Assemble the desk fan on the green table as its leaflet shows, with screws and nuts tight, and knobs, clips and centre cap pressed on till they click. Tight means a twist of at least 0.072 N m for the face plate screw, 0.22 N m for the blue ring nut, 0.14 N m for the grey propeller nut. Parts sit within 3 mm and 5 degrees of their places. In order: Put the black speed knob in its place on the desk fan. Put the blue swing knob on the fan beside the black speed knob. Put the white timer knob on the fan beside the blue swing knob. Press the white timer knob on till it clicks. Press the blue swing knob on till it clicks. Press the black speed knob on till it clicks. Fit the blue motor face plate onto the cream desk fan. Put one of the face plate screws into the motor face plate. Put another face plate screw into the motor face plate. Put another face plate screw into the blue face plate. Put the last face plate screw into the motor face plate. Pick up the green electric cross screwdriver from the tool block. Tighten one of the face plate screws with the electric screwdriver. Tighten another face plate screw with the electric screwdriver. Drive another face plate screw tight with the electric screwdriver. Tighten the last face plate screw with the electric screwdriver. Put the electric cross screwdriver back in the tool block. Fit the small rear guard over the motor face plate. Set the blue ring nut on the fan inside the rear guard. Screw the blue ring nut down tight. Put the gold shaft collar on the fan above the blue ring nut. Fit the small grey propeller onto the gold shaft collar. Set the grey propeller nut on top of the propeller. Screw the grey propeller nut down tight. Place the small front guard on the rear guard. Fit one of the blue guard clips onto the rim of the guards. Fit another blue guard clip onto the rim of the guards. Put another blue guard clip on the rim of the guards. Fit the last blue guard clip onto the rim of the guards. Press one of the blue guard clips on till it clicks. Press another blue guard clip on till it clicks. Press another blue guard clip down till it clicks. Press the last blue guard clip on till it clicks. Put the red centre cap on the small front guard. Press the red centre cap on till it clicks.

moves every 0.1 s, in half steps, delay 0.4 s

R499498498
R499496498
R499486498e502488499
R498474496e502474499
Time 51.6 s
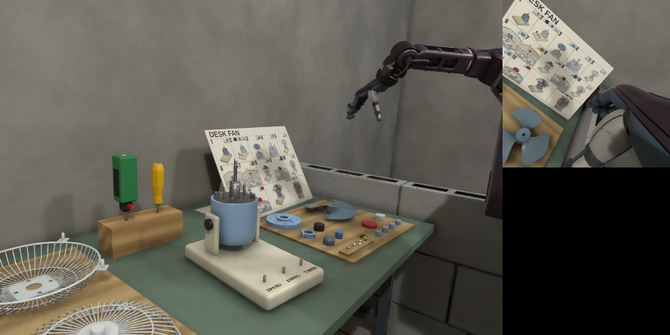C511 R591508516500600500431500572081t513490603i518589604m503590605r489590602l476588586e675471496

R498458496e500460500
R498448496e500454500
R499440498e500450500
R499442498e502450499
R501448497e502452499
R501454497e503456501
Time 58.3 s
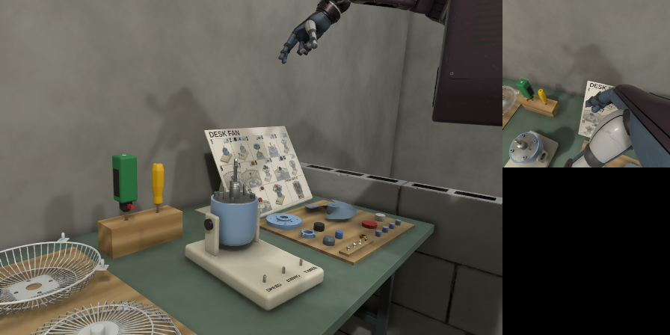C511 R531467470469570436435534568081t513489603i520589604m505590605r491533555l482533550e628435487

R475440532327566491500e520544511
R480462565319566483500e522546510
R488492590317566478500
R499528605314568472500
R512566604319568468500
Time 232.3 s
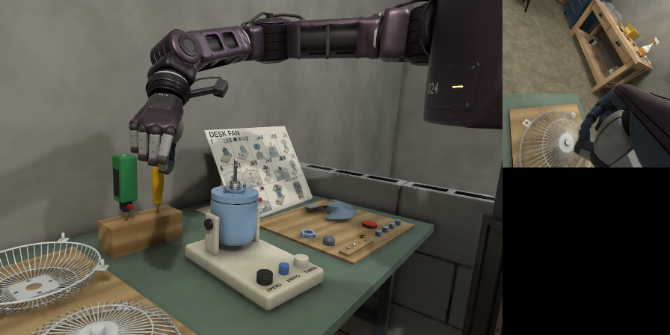C511 R475528376497600499496498400000t515533590i516543592m505537559r492534552l482533548e517468451

R497528614500528496500e550514557
R497528614498528496500e551514552
R495530617500528496500e547514545
R497528614500528496500
R495526615500528496500
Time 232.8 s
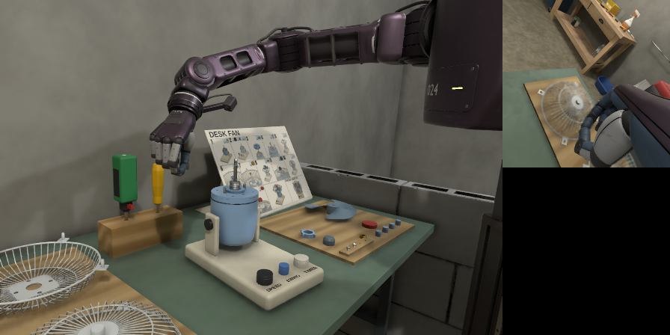C511 R475535404501600498474498404000t515533590i516543592m505537559r492534552l482533548e529471467

R496526613500528496500
R497526606500526496500
R498524592501522497500
R498524572501518497500e517510508
R498526546e504510500
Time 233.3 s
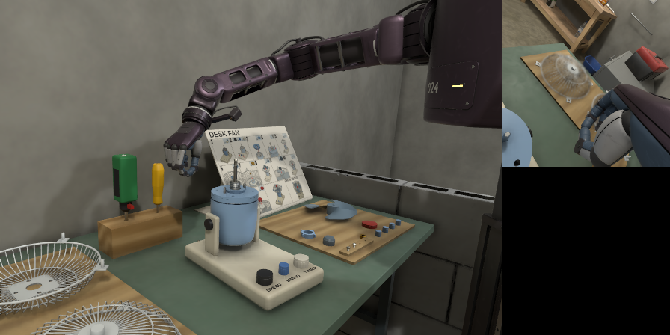C511 R473541431504600497452499412000t515533590i516543592m505537559r492534552l482533548e539475476

R499528522500506500500e498512496
R500520504
R502508499
hold
hold
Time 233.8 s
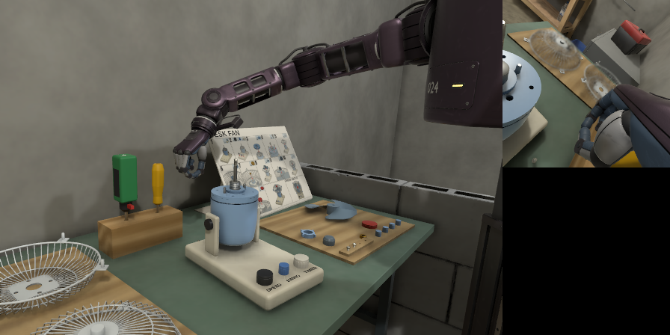C511 R473548449506600496440500420000t515533590i516543592m505537559r492534552l482533548e542478477

hold
R501500497
R501508497e499508498
R501520497e499520498
R501536497e499534498
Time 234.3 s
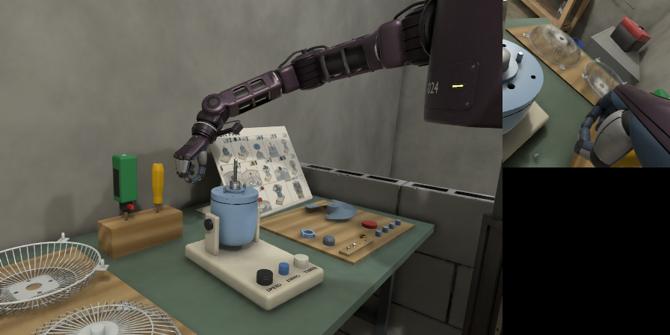C511 R473550450505600496439500421000t515533590i516543592m505537559r492534552l482533548e542479477

R501550497e499548498
R501554497e499552498
R502548499e500548500
R502544499e500546500
R501540497e501544502
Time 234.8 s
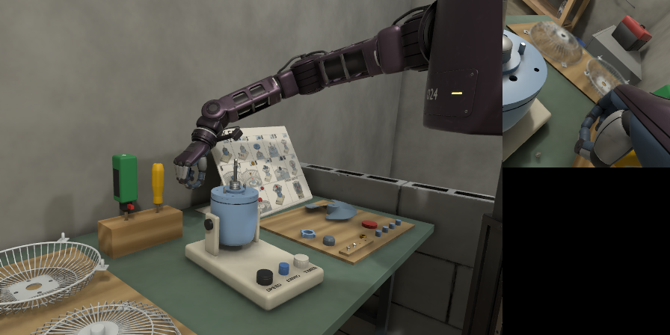C511 R473556450505600496439500421000t515533590i516543592m505537559r492534552l482533548e542484477

R501542497e500546500
R501542497e500546500
R502542499e500544500
R501540497e500544500
R501540497e500542500
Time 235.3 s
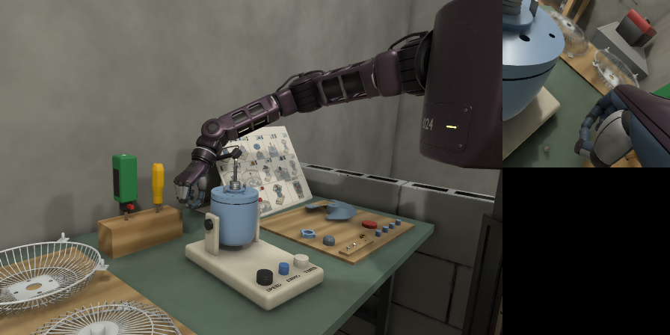C511 R473567450505600496439500421000t515533590i516543592m505537559r492534552l482533548e542495477

R501538497e501540502
R502532499e502538504
R502518499e502526504
Re503512503
hold
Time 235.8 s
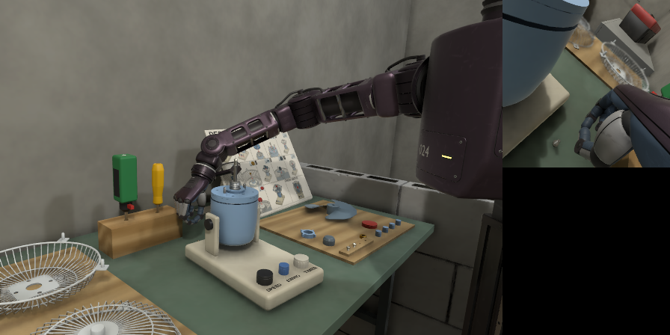C511 R473578450505600496439500421000t515533590i516543592m505537559r492534552l482533548e542505477

hold
hold
R503508501
R503518503
R504526505
R503530503
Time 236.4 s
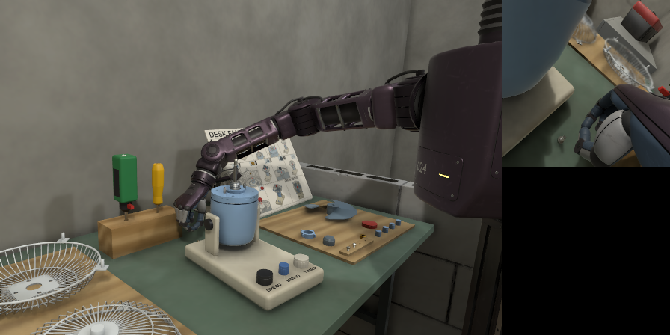C511 R473580450505600496439500421000t515533590i516543592m505537559r492534552l482533548e542508477

R503526501
R504522498
hold
hold
hold
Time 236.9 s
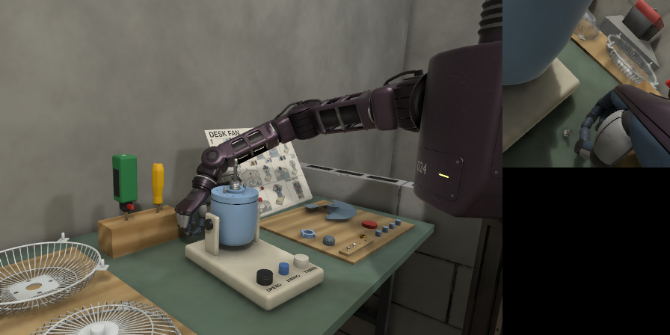C511 R473585451506600496439500421000t515533590i516543592m505537559r492534552l482533548e542512476

R503498497
R505498496
R507498495
R507498495
R508498492
R508500492
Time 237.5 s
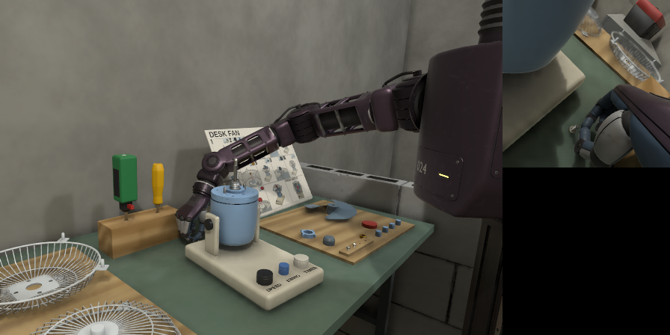C511 R473587451505600496439500421000t515533590i516543592m505537559r492534552l482533548e542513476

R508500492
R507500495
R508498492
R508498492
hold
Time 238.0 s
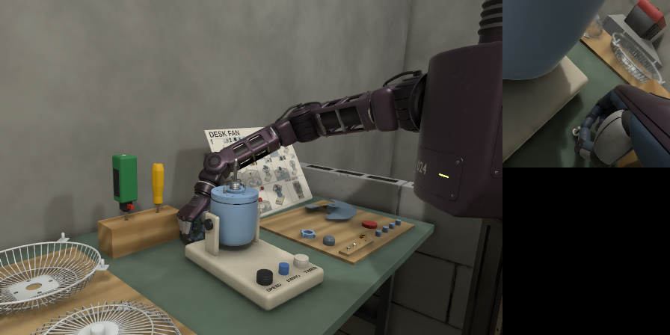C511 R475587450505600496439500421000t515533590i516543592m505537559r492534552l482533548e543512477

hold
hold
hold
R504498498498502496500t500500499i500500499
R504498498495506493500t500496500i499505500m500500502r500500502l500500501
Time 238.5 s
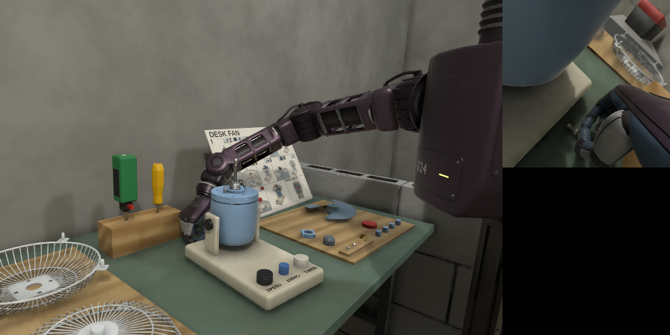C511 R476587449505600496439500421000t515533590i516543592m505537559r492534552l482533548e543512477

R505498496492510491500t500493501i499509500r500499502
R505498496491512489500t500493500i499509500r500499502
R505498496491512489500m500500502r500500502l500500501
R503498497492512491500t500498500l500500501
R503502497492508492500
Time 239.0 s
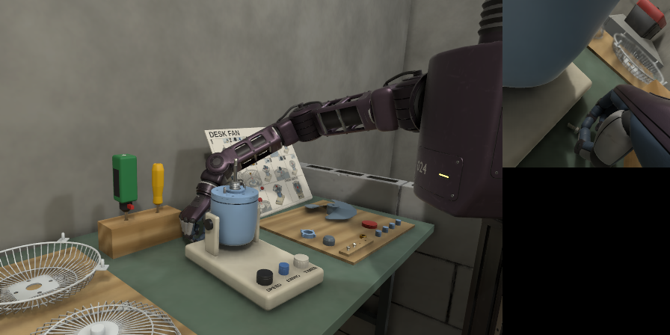C511 R476587449508599494437500422000t515532590i516546591m505537560r492534553l482533548e543512477

R502506499
R502508499
R501508497
R501508497
R501506497
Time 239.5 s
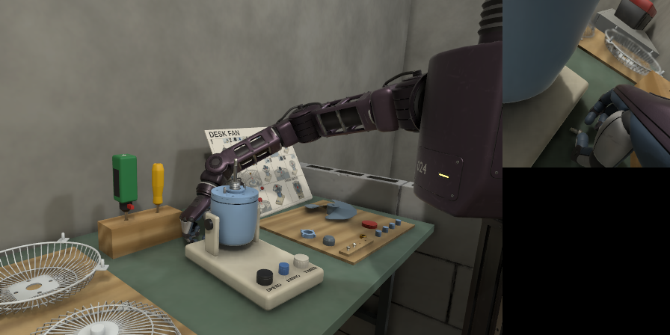C511 R477587448515598486431500428007t515526591i515553591m505537562r492534556l482533550e543513477

hold
R502500499
hold
hold
hold
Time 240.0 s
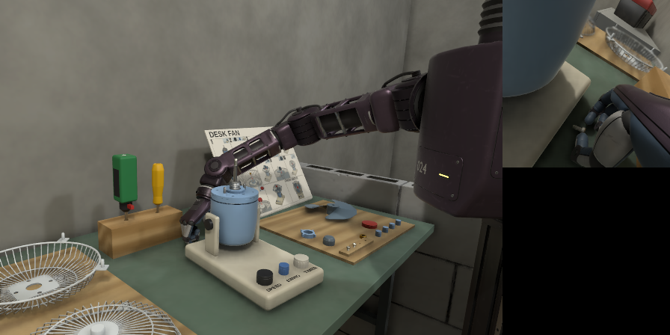C511 R477589448515598485431500428007t515526591i515553591m505537562r492534556l482533550e542514476

Rt500506500i500495501
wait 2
Rt500503500i501494500
Rt500498500i500498499
R501500497t501500498i501496497m500500499r500500499
R501502497t501501497m500500497r500500497l500500498
R501502497t500504498i500497499l501500498
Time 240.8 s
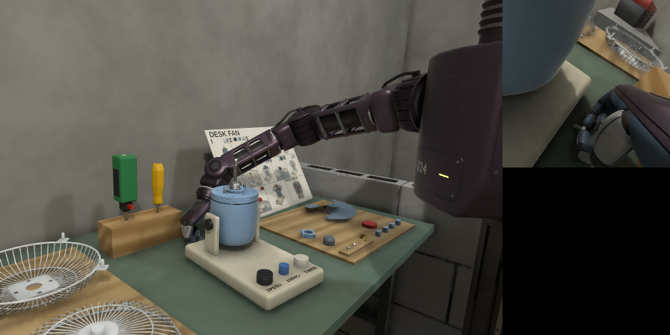C511 R477589448515598485431500428000t515531591i515549593m505537562r492534556l482533550e542514476

R501502497i500498500m500500497
Rm500500497r500500498l501500498
hold
Ri501497499m500500498r499500498
Rl500501499
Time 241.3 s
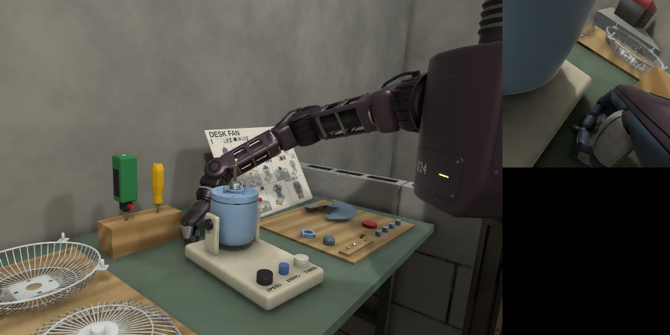C511 R477590448515598485431500428000t515530590i516547591m505537560r492534553l482533548e542515476

Rm500500499r500501498
hold
hold
R501496497
R503494497
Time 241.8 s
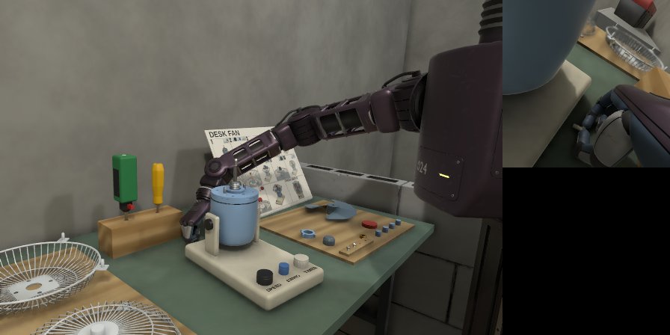C511 R477590448515598485431500428000t514530590i516547592m505537557r491534551l482533546e542515476

R502490499
R502488499
R502484499
R501484497
R501488497
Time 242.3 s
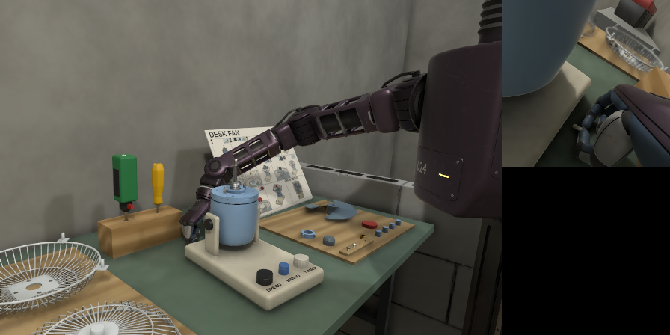C511 R477589448515598485431500428000t514530590i516547592m505537556r492535550l482534546e543514476

hold
hold
Rt502504498l500500499
hold
R502496499
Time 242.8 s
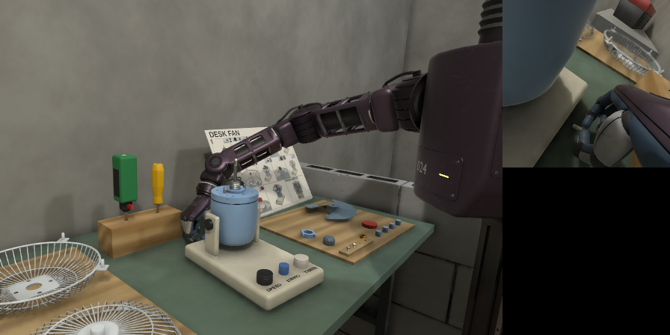C511 R477586448515598485431500428000t514530590i516547592m505537556r492535550l482534546e543513477

R502486499e500486500
R501474497e500472500
R501458497e500460500
R501448497e503454501
R502440499e503446503
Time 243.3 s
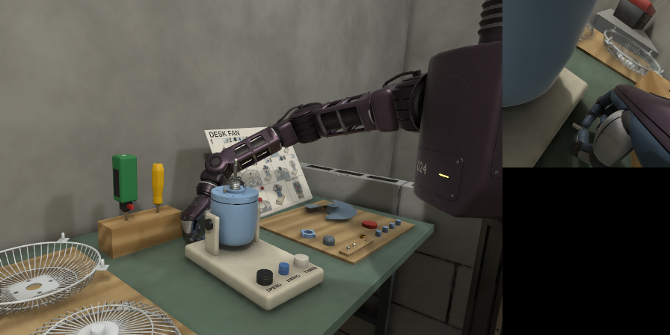C511 R477586448515598485431500428000t515530590i516547592m505537556r492535550l482534545e543512477

R502444499e503448501
R501446497e501448502
R501456497e500458500
R501460497e500462500
R502460499e502462499
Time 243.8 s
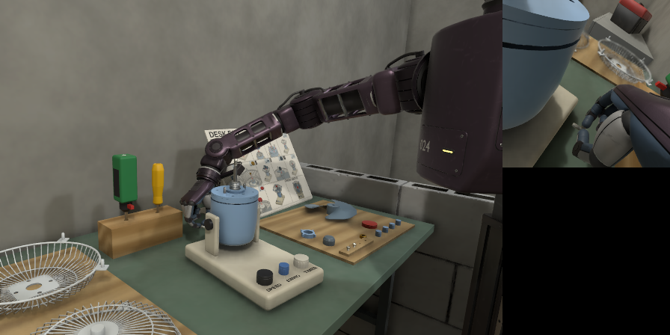C511 R477574448515598485431500428000t515530590i516547592m505537556r492535550l482534545e543501478

R502454499e502456499
R502450499e502452499
R501448497e500450500
R501454497e500454500
R501454497e500456500
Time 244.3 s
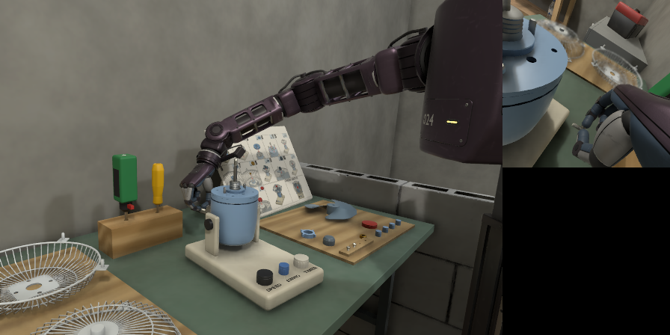C511 R477564448515598485431500428000t515530590i516547592m505537556r492535550l482534545e544491478

R503456497e502456499
R501452497e500454500
R502458499e500458500
R502468499e499466498
R501482497e498478496
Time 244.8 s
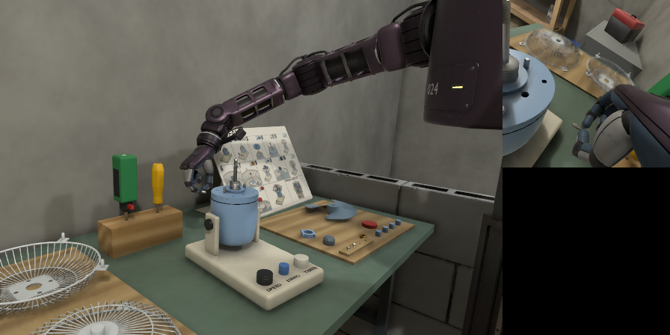C511 R477553448515598485431500428000t515530590i516547592m505537556r492535550l482534545e543480478

Re498490496
hold
hold
hold
B500501494
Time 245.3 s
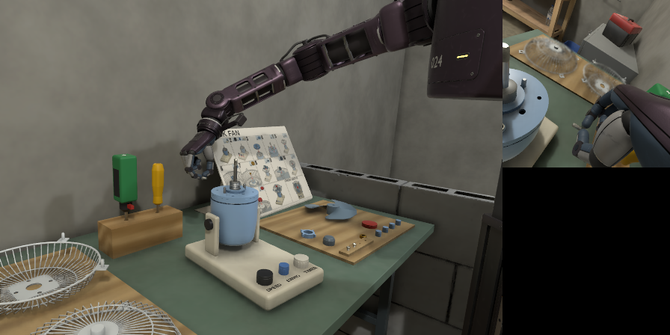C511 R477547448515598485431500428000t515530590i516547592m505537556r492535550l482534545e543473477

B501503483
B503505468
B505507453
B506509441
B506511432
B507511427
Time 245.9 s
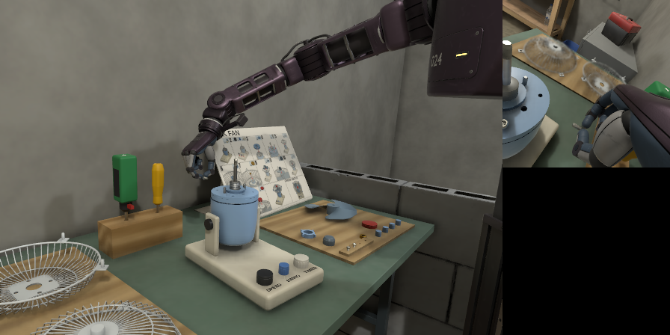C511 R479547451515598485429500430000t515530590i516547592m505537556r492535550l482534545e547473479

B507512423
B507512422
B507511426
B507510433
B506509442
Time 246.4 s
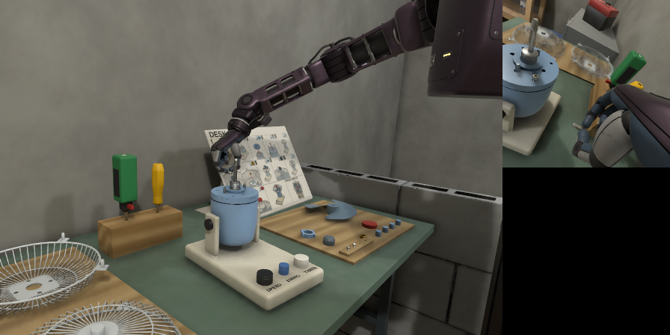C511 R497546472511598482415500448000t515530590i516547592m505537556r492535550l482534545e570473484

B504507454
R501498497502500499500 B503505467
B501503482
hold
hold
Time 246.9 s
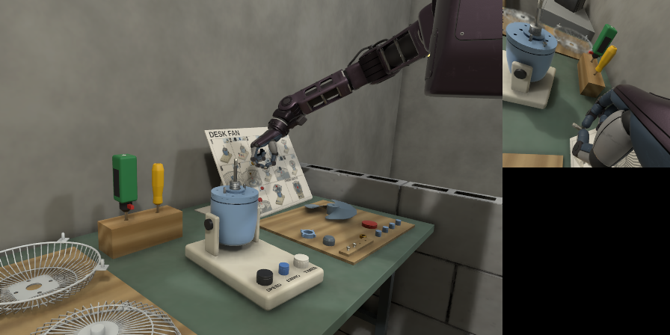C511 R519547490506598480405500470000t515530590i516547592m505537556r492535550l482534545e593473484

B500500500
hold
Re509518496
Re513528495
Re514536492
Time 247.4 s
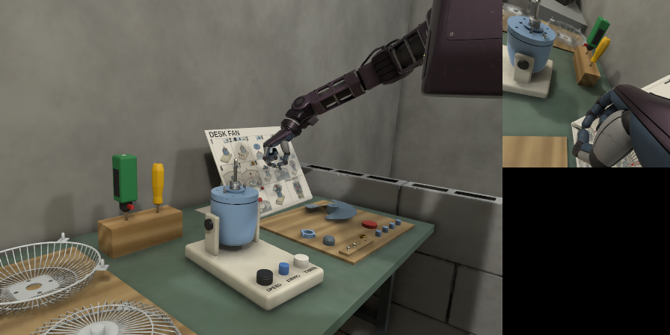C511 R525547492506598480403500474000t515530590i516547592m505537556r492535550l482534545e596472483

Re512530493
Re511532491
Re509530492
Re509532490
Re505526491
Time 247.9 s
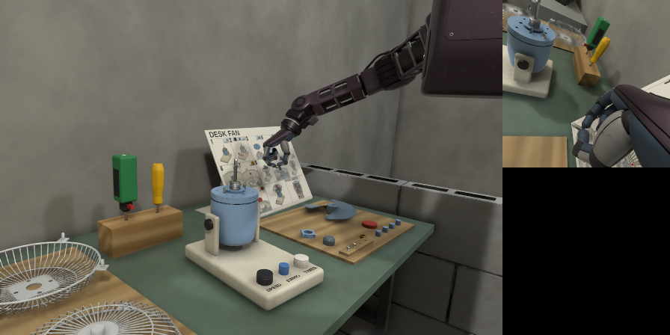C511 R525546492506598480403500474000t515530590i516547592m505537556r492535550l482534545e598478482

hold
hold
hold
R512504488507502501500
R528512479516502502500
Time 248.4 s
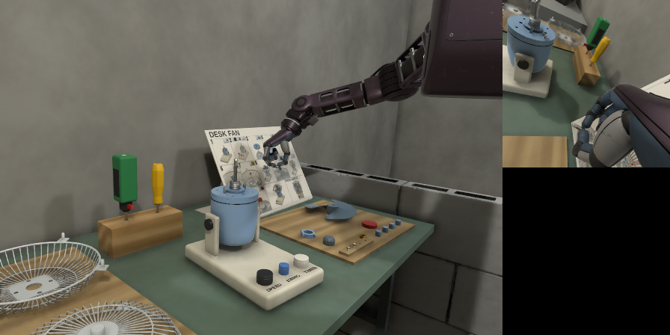C511 R525546492506598480403500474000t515530590i516547592m505537556r492535550l482534545e600484480

R549522466528504503500
R558528458535506505500
R564532451540506507500
R565534448538506508500
R563534449535506507500
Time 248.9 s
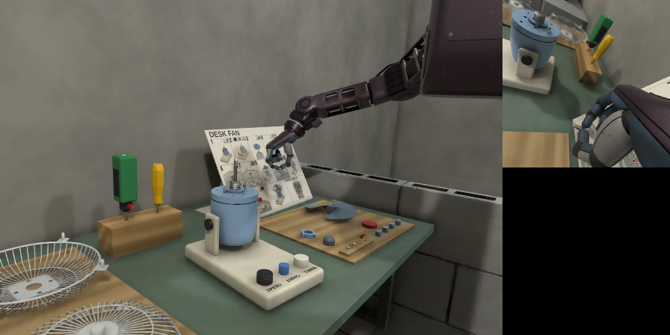C511 R529549490505599489403502476000t515530590i516547592m505537556r492535550l482534545e607482481

R559534451535506507500e559510479
R560534453537506506500e559528470
R565536453542506506500
R567536452542506506500
R567538452543506508500
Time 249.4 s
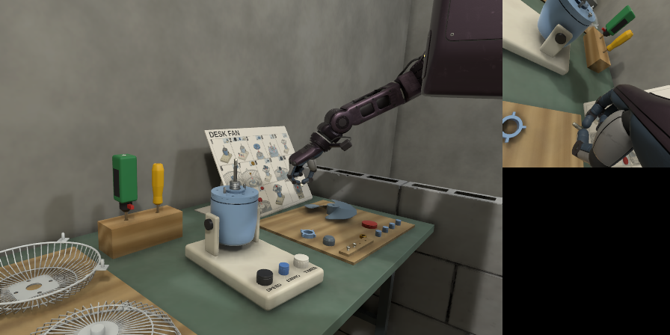C511 R544557480500598519402503481000t516531590i516547592m505537556r492535550l482534545e623478479

R567540452543508508500
R566540450543508508500
R564538451542506506500
R563538454542506506500
R556536459539506505500
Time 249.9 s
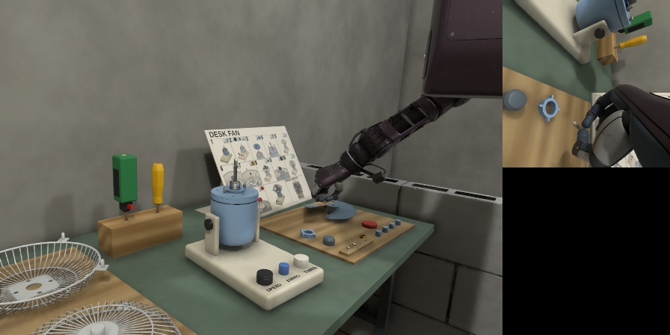C511 R559565470496586550401503488000t516531590i516547592m505537556r492535550l482534545e635487470

R550532464535506505500e520546446
R534530473525504502500
R519532483514502503500
R508526492506500499500
hold
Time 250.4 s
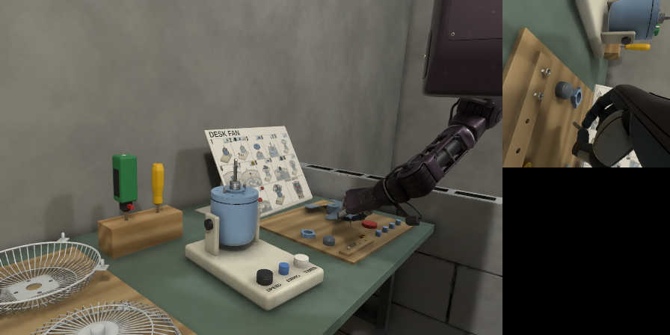C511 R574573460496567575400501494000t516531590i516547592m505537556r492535550l482534545e643499456

R499504498
hold
hold
hold
Rt500502499i500496498
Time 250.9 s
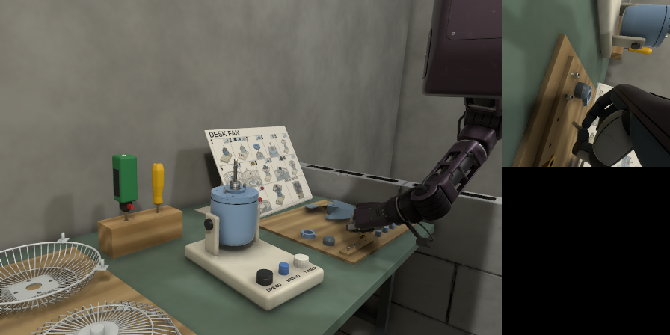C511 R577578458496561579400500495000t516531590i516547592m505537556r492535550l482534545e643504452

R496500502
hold
R496500500
hold
hold
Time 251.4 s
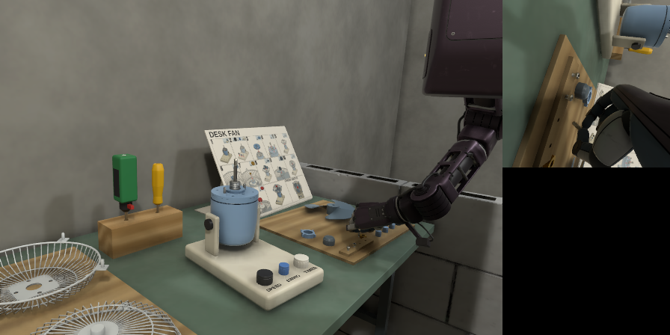C511 R577578458496561579400500495000t516531590i516546592m505537556r492535550l482534545e643504452

hold
R501506502
R503514503
R504518505
R503518503
R503514501
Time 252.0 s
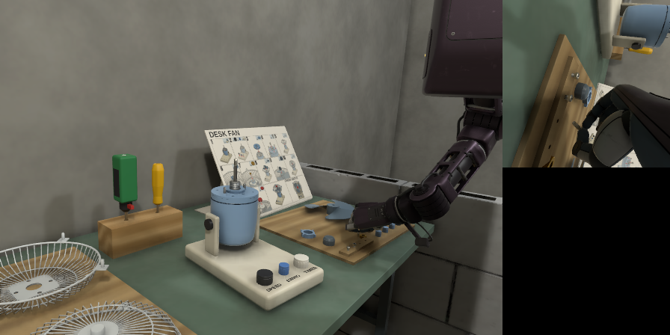C511 R576578458496561579400500495000t516531590i515546592m505537556r492535550l482534545e643504452

R499508498
hold
hold
R499500498
hold
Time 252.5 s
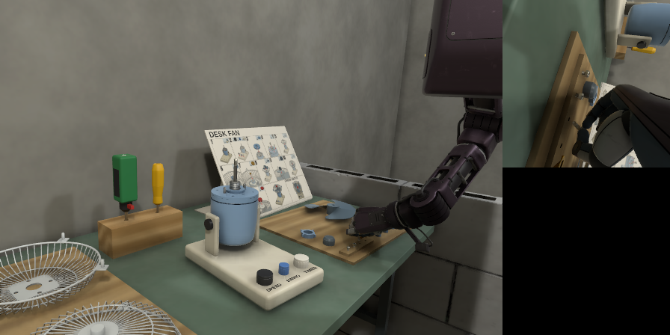C511 R578582459496561579400500495000t516531590i515546592m505537556r492535550l482534545e643505450

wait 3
R499500498
hold
R500500496
R498502496
R498502496
R497502497
R497500499
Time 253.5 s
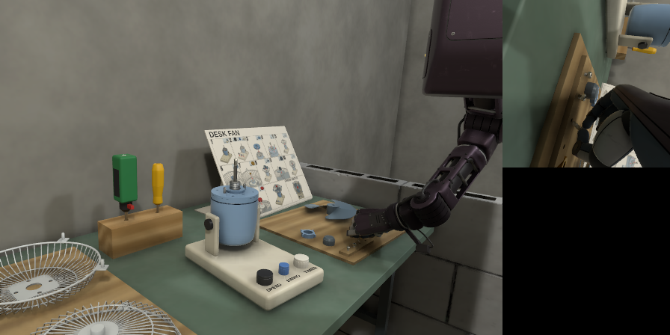C511 R578582459496561579400500495000t516531590i515546592m505537556r492535550l482534545e643505450

hold
hold
hold
hold
hold
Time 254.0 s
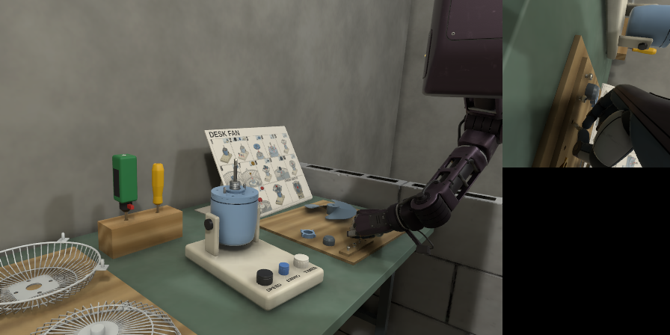C511 R578582458496562579400500495000t515530590i515546592m506537556r492535550l482534545e643506450

R499498498511500500500
R498498496521500498500
R499498492529500496500
R498498490531502496500
R497498493523502497500
R498500496512500497500t499503500
